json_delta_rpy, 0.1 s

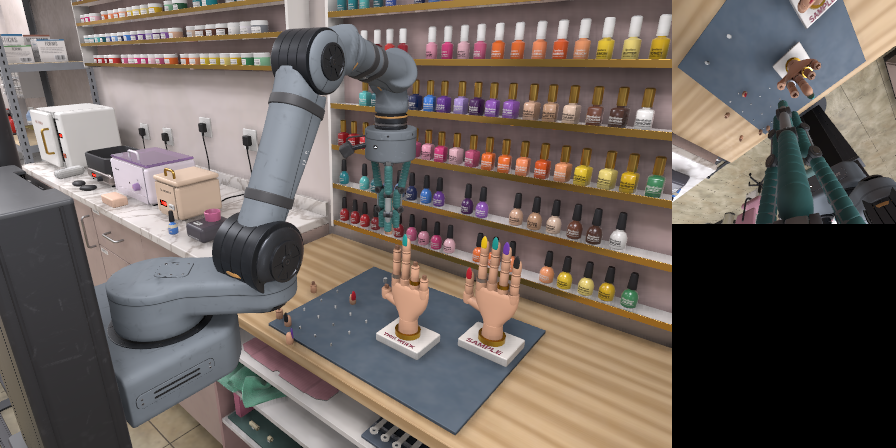R 535 -68 272, 0 0 -100, 6 -100 0, 16. Base. Camera -187 -622 620, 67 65 -36, 69 -72 -2

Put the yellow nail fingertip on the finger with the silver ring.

{"arm": {"position": {"x": 2.9, "y": -5.4, "z": -0.8}, "rotation": {"roll": 0.0, "pitch": 0.1, "yaw": -0.8}, "grip": 0.08}}
